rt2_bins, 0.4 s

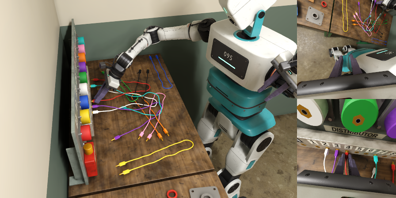R 616 -361 69, 56 -18 -81, -30 -95 0, 14. L 165 221 339, 3 -41 -91, 4 -91 41, 28. Base. Camera 896 659 953, -37 -66 -65, -87 49 0

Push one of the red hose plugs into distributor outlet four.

0 122 129 128 128 128 128 255 128 128 128 128 128 128 198 128 128 128
